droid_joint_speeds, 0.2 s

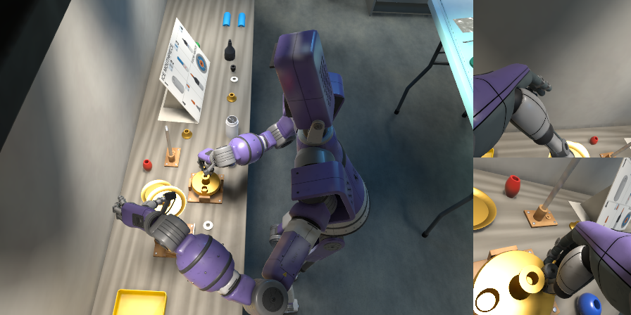R joints 23 18 -36 116 -18 -108 79, 390 -160 73, 0 0 -100, 65 -76 0, 20, tips 15 27 124, 24 63 126, 6 62 125, -10 42 57. L joints 79 67 -37 101 97 -63 51, 518 230 475, 7 -76 -64, -100 -9 0, 96, tips 15 12 123, 21 -106 124, 4 -106 125, -13 -107 122. Torso joints 510. Base. Camera 234 832 1522, 2 -59 -81, -100 -6 2

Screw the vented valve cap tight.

[-0.10, 0.54, -0.06, 0.33, 0.56, 0.70, -0.64, 0.77, 0.000, -0.018, 0.003, -0.001, 0.013, 0.003, 0.000, 0.008, 0.003, 0.000, 0.000, 0.000, 0.01, 0.00, 0.00, 0.01, -0.01, 0.00, 0.02, 0.00, 0.000, 0.000, 0.000, 0.000, 0.000, 0.000, 0.000, 0.000, 0.000, 0.000, 0.000, 0.000, 0.000, 0.000, 0.000, 0.00]
